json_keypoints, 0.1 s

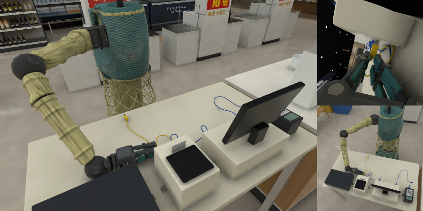R 858 -133 846, 4 100 -1, 0 -1 -100, 13. Base. Camera 1351 -310 1444, -75 32 -58, 41 91 -3
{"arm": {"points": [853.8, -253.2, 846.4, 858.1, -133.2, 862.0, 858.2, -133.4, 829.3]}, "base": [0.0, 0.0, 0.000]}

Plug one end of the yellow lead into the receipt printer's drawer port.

{"arm": {"points": [858.2, -254.3, 846.8, 864.5, -134.5, 856.3, 864.7, -134.6, 836.3]}}
